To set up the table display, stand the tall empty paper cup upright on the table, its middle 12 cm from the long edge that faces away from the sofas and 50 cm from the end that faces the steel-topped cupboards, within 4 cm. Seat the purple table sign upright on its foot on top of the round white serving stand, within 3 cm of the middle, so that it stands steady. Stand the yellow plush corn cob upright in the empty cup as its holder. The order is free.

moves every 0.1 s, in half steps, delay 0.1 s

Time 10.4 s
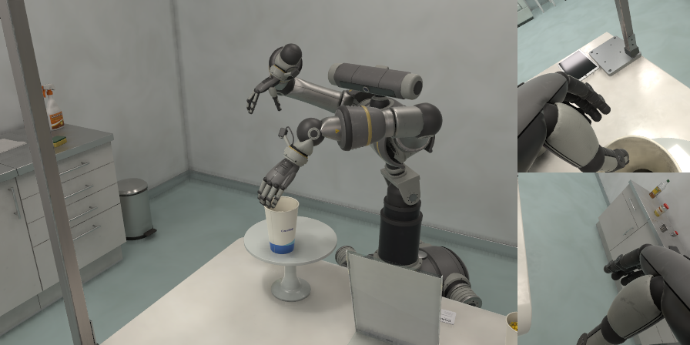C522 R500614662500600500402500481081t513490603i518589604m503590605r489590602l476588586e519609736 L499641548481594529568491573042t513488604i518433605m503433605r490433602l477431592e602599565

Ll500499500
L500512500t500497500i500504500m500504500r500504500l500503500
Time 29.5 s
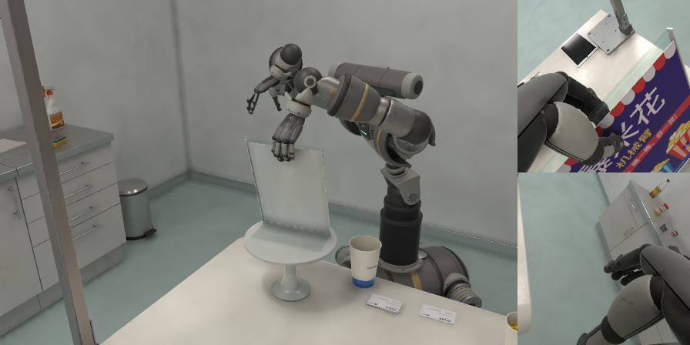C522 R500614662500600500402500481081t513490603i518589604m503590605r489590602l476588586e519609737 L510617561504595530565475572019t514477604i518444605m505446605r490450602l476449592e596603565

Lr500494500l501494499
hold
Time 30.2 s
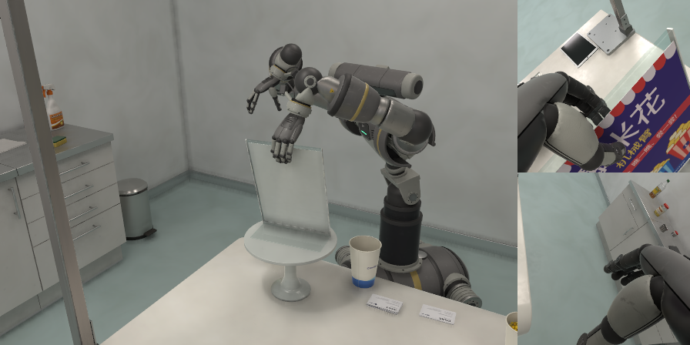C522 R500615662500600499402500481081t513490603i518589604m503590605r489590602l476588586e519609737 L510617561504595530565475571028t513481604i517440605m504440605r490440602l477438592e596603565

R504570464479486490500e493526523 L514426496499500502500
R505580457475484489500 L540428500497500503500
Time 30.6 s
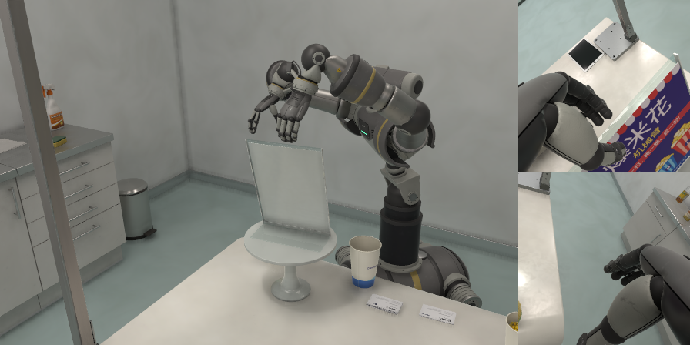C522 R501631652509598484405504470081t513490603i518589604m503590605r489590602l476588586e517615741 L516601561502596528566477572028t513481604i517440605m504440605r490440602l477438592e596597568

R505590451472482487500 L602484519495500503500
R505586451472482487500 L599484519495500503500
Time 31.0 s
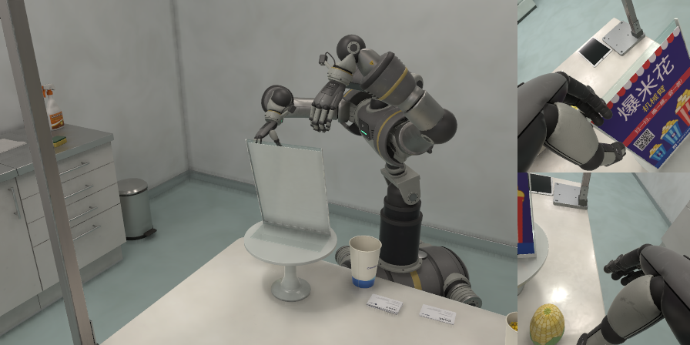C522 R503651641522591466411505456081t513490603i518589604m503590605r489590602l476588586e515634742 L537597565499597524566483573028t513481604i517440605m504440605r490440602l477438592e611602562

R502590452473482488500 L527498505e523506498
R503590453473482488500 L509498502500500500500e507500501
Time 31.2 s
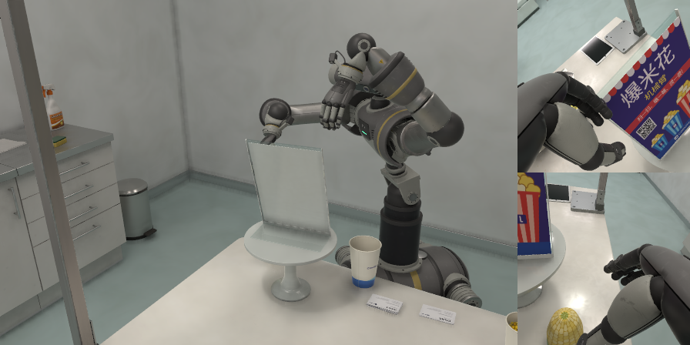C522 R503661635529586459414505449081t513490603i518589604m503590605r489590602l476588586e515644742 L542597565499597523566484573028t513481604i517440605m504440605r490440602l477438592e616604562

R503588453473482488500
R505584454473484488500
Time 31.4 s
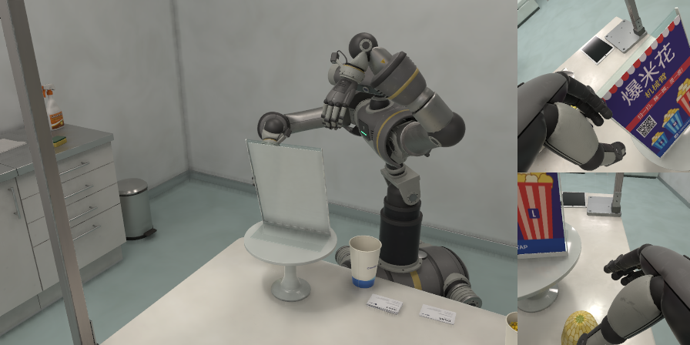C522 R504670630536580453418503442081t513490603i518589604m503590605r489590602l476588586e516654741 L542597566499597523566484573028t513481604i517440605m504440605r490440602l477438592e617604562

R503566463479488490500
R501546474487492494500
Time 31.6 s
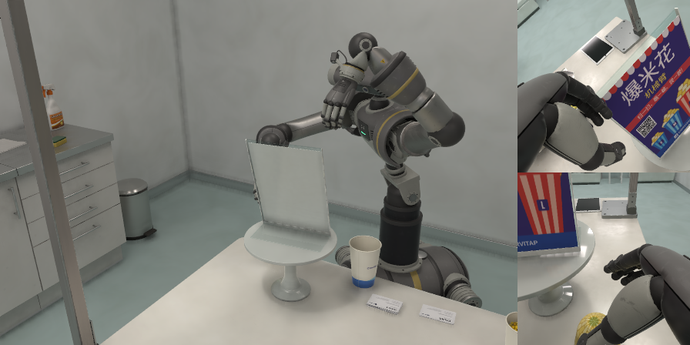C522 R505679625543574448422501437081t513490603i518589604m503590605r489590602l476588586e518662739 L542597566499597523566484573028t513481604i517440605m504440605r490440602l477438592e617604562

R500524487493496496500
hold
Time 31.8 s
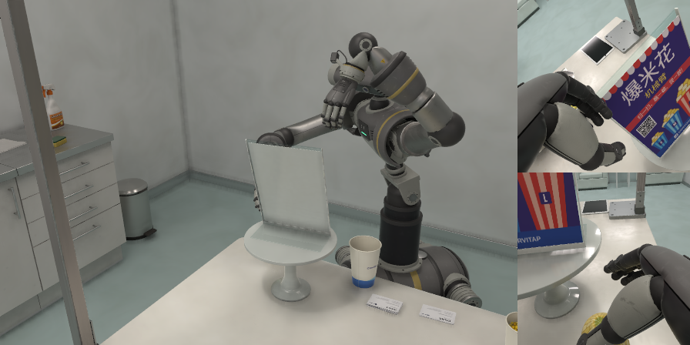C522 R505683622546571446424500435081t513490603i518589604m503590605r489590602l476588586e519667737 L542597566499597523566484573028t513481604i517440605m504440605r490440602l477438592e617604562

R500500500
hold
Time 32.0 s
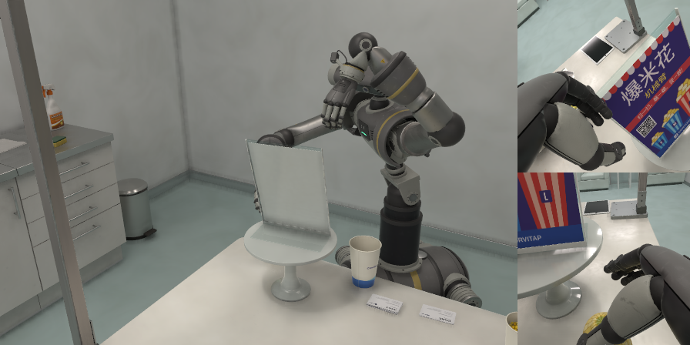C522 R505683622546570446424500435081t513490603i518589604m503590605r489590602l476588586e519668737 L543597566499597523566484573028t513481604i517440605m504440605r490440602l477438592e617604562

R500504500t500502501i500498501m500498500r500498500l500499501
R500526500t500505501i500495501m500495500r500495500l500497502
R500550500t500504501m500495500
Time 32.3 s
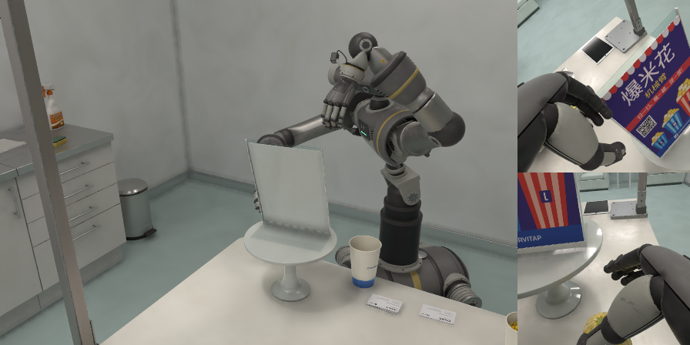C522 R505684622546570446424500435081t513490603i518589604m503589605r489589602l476588586e519668737 L542597566499597523566484573028t513481604i517440605m504440605r490440602l477438592e617604562

R500564500t500504501i500499500m500499500r500497500l500497502
R500566500t500508501i500498501m500499500
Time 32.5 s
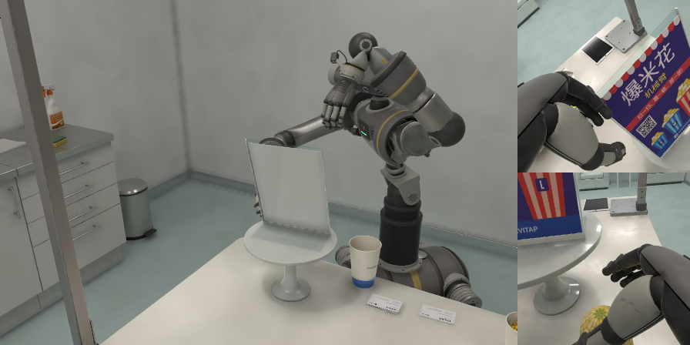C522 R505689622546570446424500435079t513494604i518584605m503586605r490586602l476585587e521671737 L542597566499597523566484573028t513481604i517440605m504440605r490440602l477438592e617604562

R500560500t500501500i500499500m500499500r500499500
R500548500m500498500
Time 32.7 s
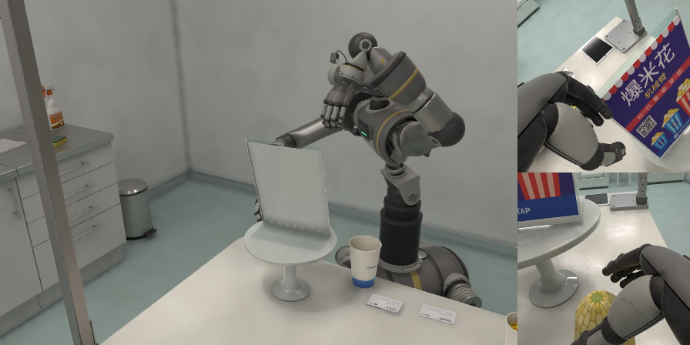C522 R505697622546571446424500435077t513496605i518585605m503586605r490585602l476584588e522674737 L542597566499597523566484573028t513481604i517440605m504440605r490440602l477438592e616604562

R502530501
hold
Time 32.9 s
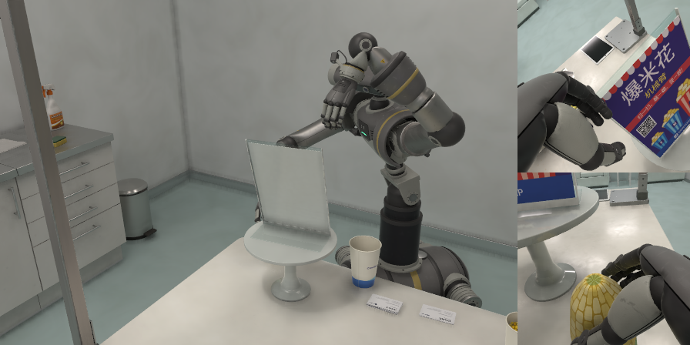C522 R505702622546571446424500435074t513497605i518583606m503584605r490584602l476584588e523677737 L542597566499597523566484573028t513481604i517440605m504440605r490440602l477438592e617604562

R500500500
hold
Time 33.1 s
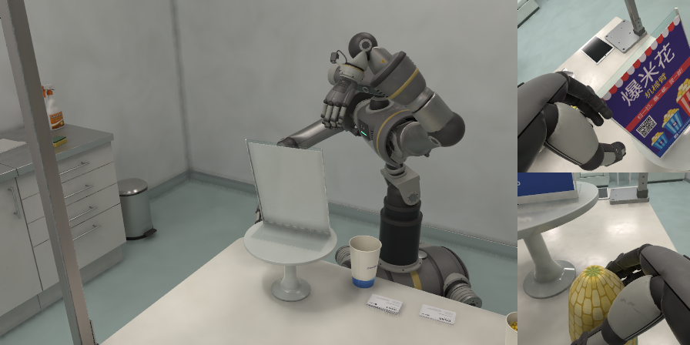C522 R505703622546570446424500435076t513495605i518583605m503584605r490584602l476584588e524677737 L543597566499597523566484573028t513481604i517440605m504440605r490440602l477438592e617604562

Rt500502500i500498500m500498500r500498500l500499500
Rt500505500i500495500m500495500r500495500l500496502
Rt500508500i500492500m500492500r500492500l500494503
Rt500510500i500490500m500490500r500490500l501493503
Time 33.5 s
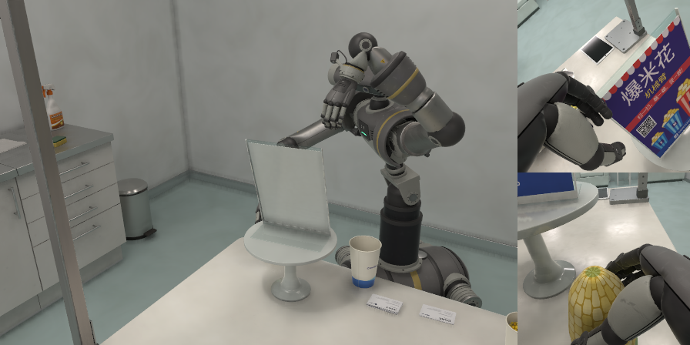C522 R505703622546571446424500435071t513498605i518581605m503582605r490582602l476582589e524677737 L542597566499597523566484573028t513481604i517440605m504440605r490440602l477438592e617604562

Rt500511500i500489500m500489500r500489500l501492502
Rt500511500i500489500m500489500r500489500l500491501
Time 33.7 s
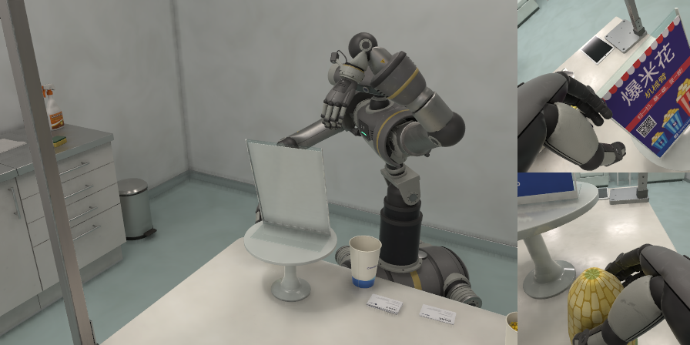C522 R505703622546571446424500435060t513503605i518575605m503576605r490576602l476578591e524677737 L542597566499597523566484573028t513481604i517440605m504440605r490440602l477438592e617604562

Rt500502500i500499500m500499500r500494500l500494500
Rt500507500i500498500m500499500r500495500l500495500
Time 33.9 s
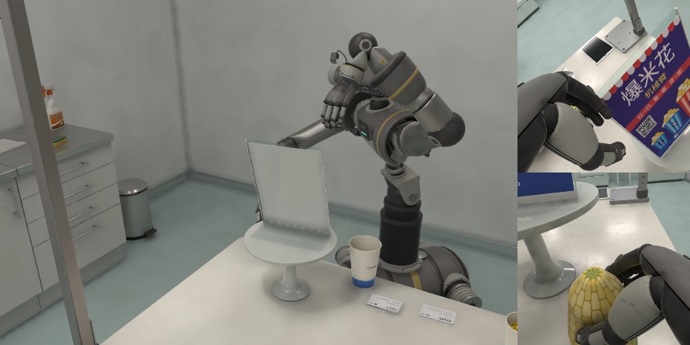C522 R505703622546571446424500435049t513508605i518568605m503570605r490570602l477572592e524677737 L542597566499597523566484573028t513481604i517440605m504440605r490440602l477438592e617604562

Rt500512498i500495499m500498499r500496500l500496500
Rt500514498i500493499m500496499
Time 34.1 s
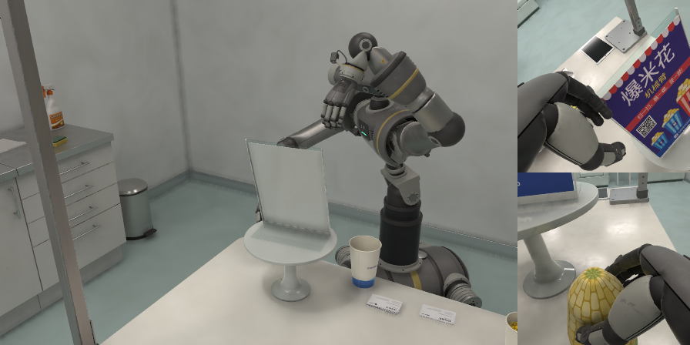C522 R505703622546571446424500435049t513508605i518569605m503570605r490567602l477569592e524677737 L542597566499597523566484573028t513481604i517440605m504440605r490440602l477438592e617604562

Rt500512498i500493499m500495499r500496500l500497500
Rt500511499i500494500m500495500r500495500l500496500
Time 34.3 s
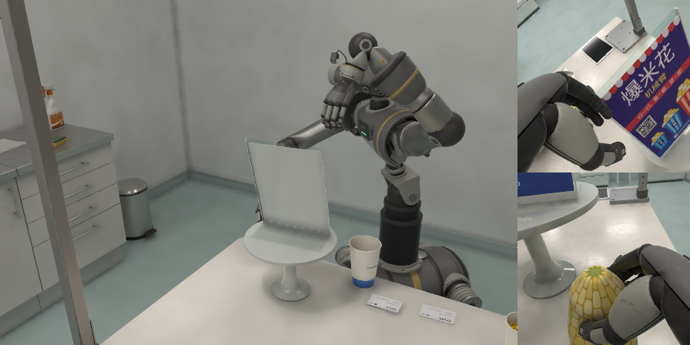C522 R505703622546571446424500435040t513514604i518565605m503568605r490566602l477566592e524677737 L542597566499597523566484573028t513481604i517440605m504440605r490440602l477438592e617604562

Ri500494500m500495500r500495500
Rt500510499i500494500m500495500r500495500l500496500
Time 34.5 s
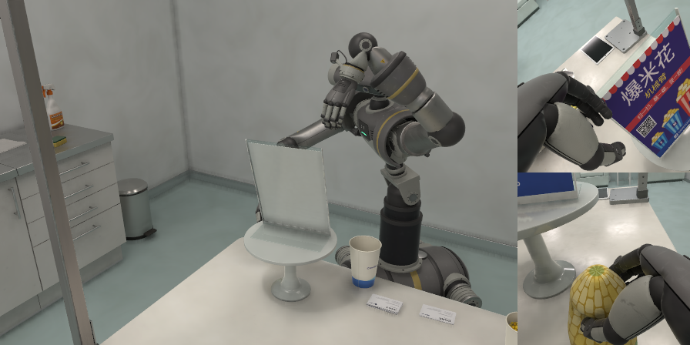C522 R505703622546571446424500435035t513517604i518563605m503566605r489564602l477564592e524677737 L542597566499597523566484573028t513481604i517440605m504440605r490440602l477438592e617604562

Ri500494499m500495499r500494500l500497500
R501496498t500505499i500496499l500496500
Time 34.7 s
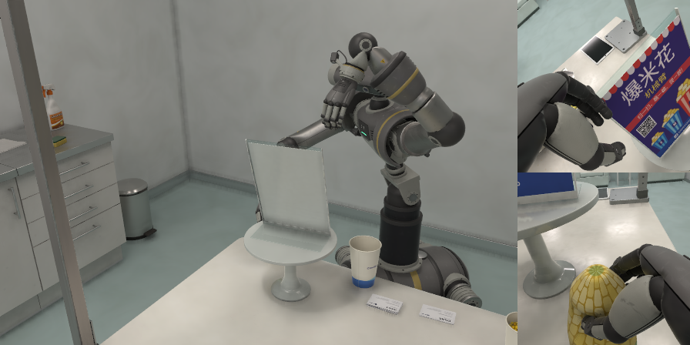C522 R505703622546571446424500435032t513519604i518562605m503564605r489562603l477562592e524677737 L542597566499597523566484573028t513481604i517440605m504440605r490440602l477438592e617604562

R510476498t500503500i500497500m500497500r500495499
R525452495t499502500i500498500r500496499
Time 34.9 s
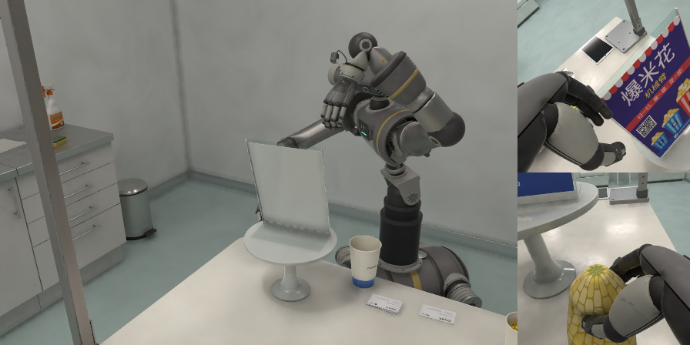C522 R505703622546571446424500435030t513519604i518560605m503562605r489560603l477560592e524677737 L542597566499597523566484573028t513481604i517440605m504440605r490440602l477438592e617604562

R547440490t499502500i500498500m500499500
R570438486r500496500l500499500
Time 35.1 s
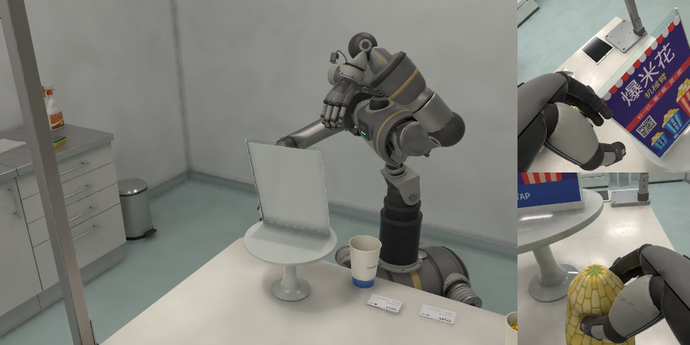C522 R508698621546570446424500435033t513516605i518561605m503562605r489559603l477558592e523675737 L542597566499597523566484573028t513481604i517440605m504440605r490440602l477438592e617604562

R582440483i500498500
R586444482t500504499
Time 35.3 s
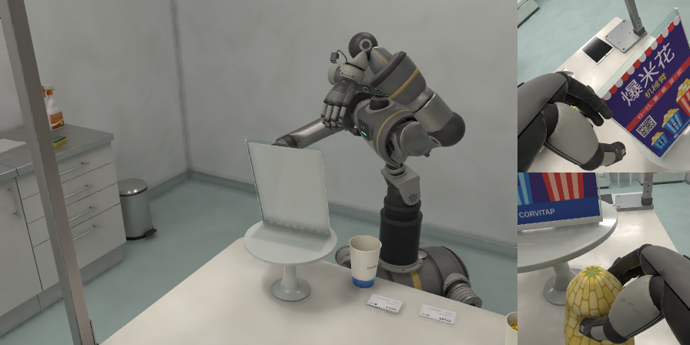C522 R515691620546571446424500435034t513515605i518561605m503562605r489558603l477558592e522674737 L542597566499597523566484573028t513481604i517440605m504440605r490440602l477438592e617604562

R588446480500498500500
R588448480m500499500
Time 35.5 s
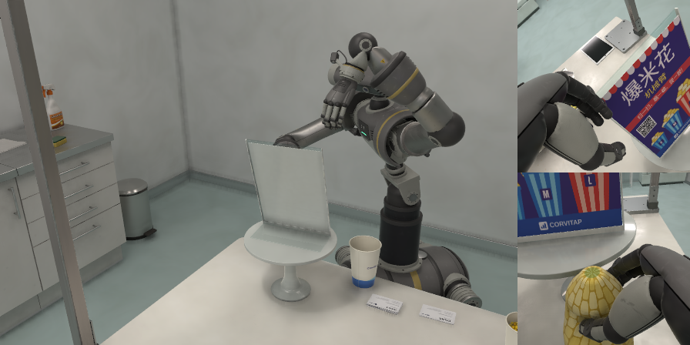C522 R525685618546571446424500435035t513514605i518561606m503562605r489558603l477557592e522674734 L542597566499597523566484573028t513481604i517440605m504440605r490440602l477438592e617604562

R589450479
R588452477t499504500i500499500
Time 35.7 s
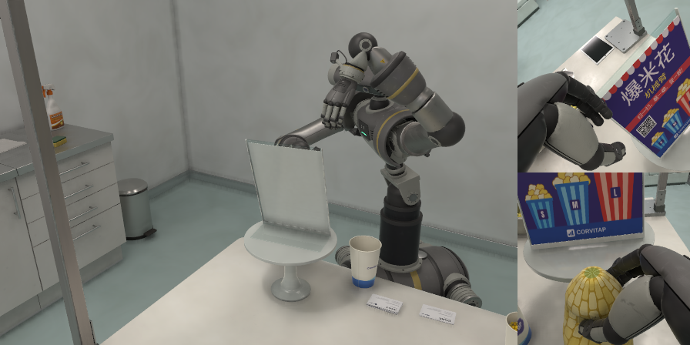C522 R535679616546571446424500435035t513514605i518561606m503562605r489557603l477557592e521673730 L542597566499597523566484573028t513481604i517440605m504440605r490440602l477438592e617604562

R587452472
R584454463
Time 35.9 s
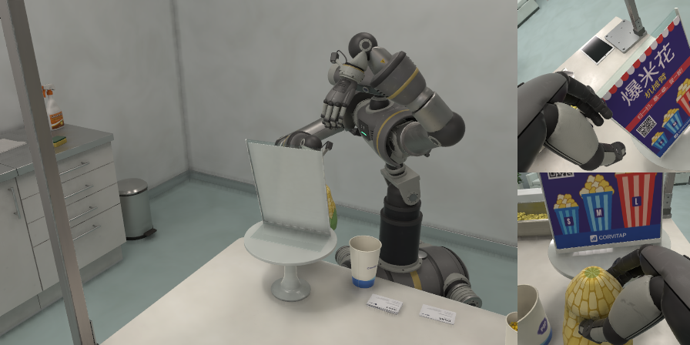C522 R545673614546571446424500435036t513514605i518561606m503562605r489557603l477557592e521671724 L542597566499597523566484573028t513481604i517440605m504440605r490440602l477438592e617604562

R580458450e507462417
R572464437e502428418
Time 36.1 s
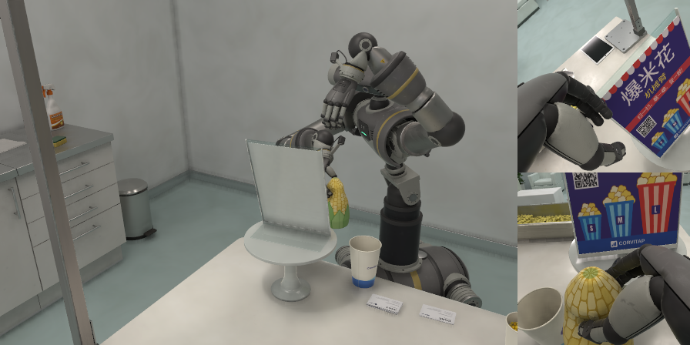C522 R554668610546571446424500435037t513513605i518561606m503562605r489557603l477557592e522669716 L542597566499597523566484573028t513481604i517440605m504440605r490440602l477438592e617604562

R556474422e500406419
R537484410e509404421
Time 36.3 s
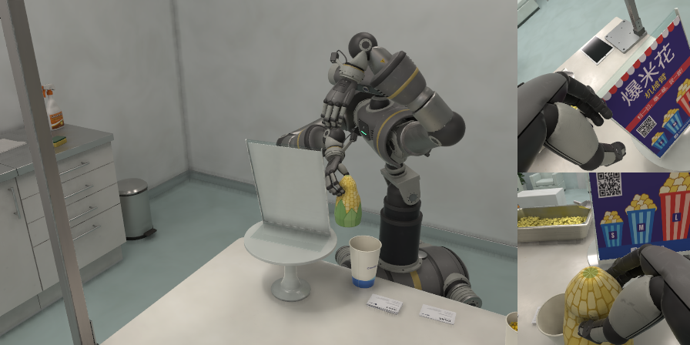C522 R562664603546571446424500435037t513513605i518561606m503562605r489557603l477557592e522662706 L542597566499597523566484573028t513481604i517440605m504440605r490440602l477438592e617604562

R523494404e521408426
R515502405e530416431
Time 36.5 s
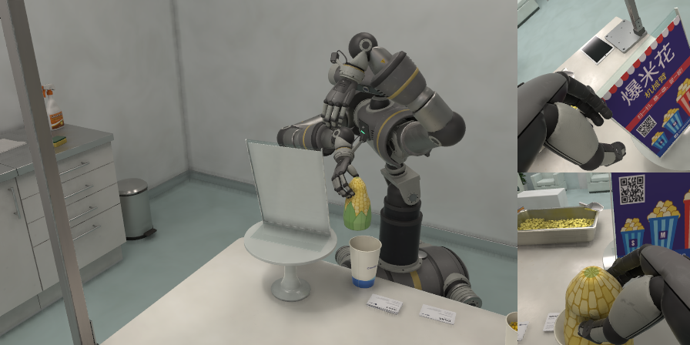C522 R567662593546571446424500435037t513513605i518561606m503562605r489557603l477557592e523651697 L542597566499597523566484573028t513481604i517440605m504440605r490440602l477438592e617604562

R510506427e528442448
R503510453e521476466
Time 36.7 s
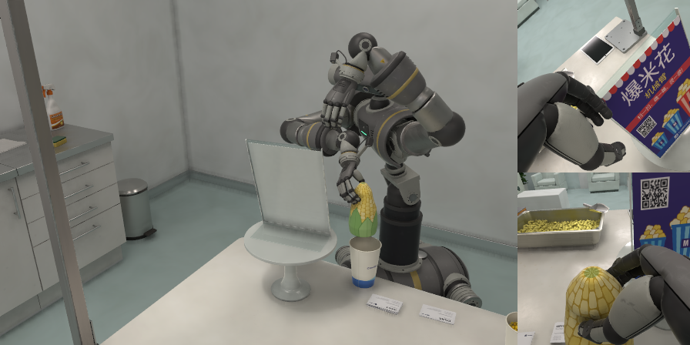C522 R569662582546571447424500435037t513513605i518561606m503562605r489557603l477557592e527641689 L542597566499597523566484573028t513481604i517440605m504440605r490440602l477438592e617604562

R498508477
R498502493
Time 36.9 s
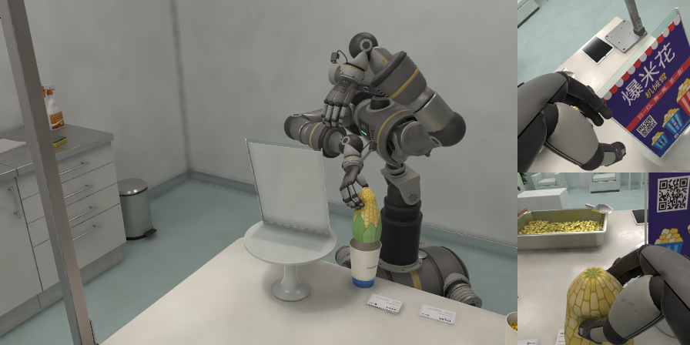C522 R570664576546571447424500435037t513513605i518561606m503562605r489557603l477557592e529638685 L543597566499597523566484573028t513481604i517440605m504440605r490440602l477438592e617604562

hold
hold
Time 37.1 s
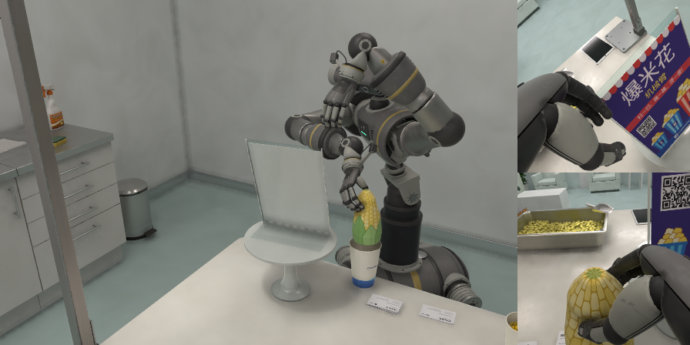C522 R569664576546571446424500435037t513513605i518561606m503562605r489557603l477557592e530638685 L542597566499597523566484573028t513481604i517440605m504440605r490440602l477438592e617604562

R500500500
R498504499
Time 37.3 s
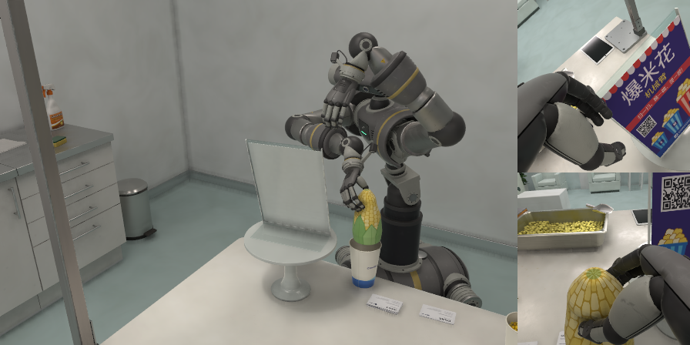C522 R570664576546571446424500435037t513513605i518561606m503562605r489557603l477557592e530638685 L543597566499597523566484573028t513481604i517440605m504440605r490440602l477438592e617604562

R498516496
R495532493
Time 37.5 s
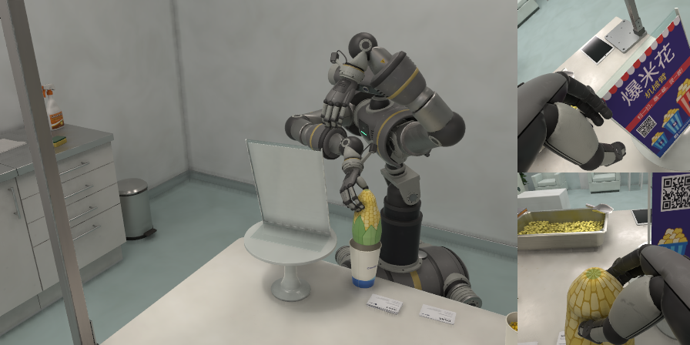C522 R569664575546571446424500435037t513513605i518561606m503562605r489557603l477557592e530639685 L542597566499597523566484573028t513481604i517440605m504440605r490440602l477438592e617604562

R497544495
R498550499
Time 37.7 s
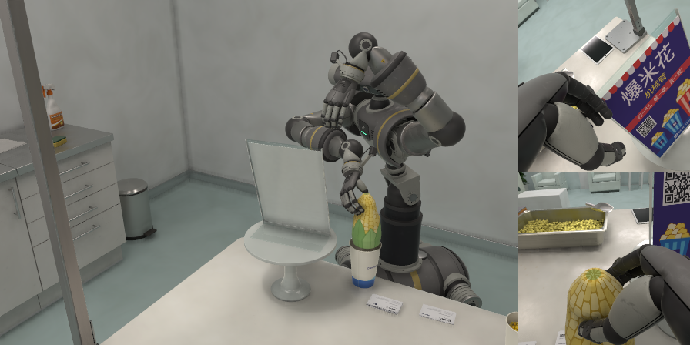C522 R569668575546571446424500435037t513513605i518561606m503562605r489557603l477557592e530641684 L543597566499597523566484573028t513481604i517440605m504440605r490440602l477438592e617604562

R500552500
R497550500e506546502
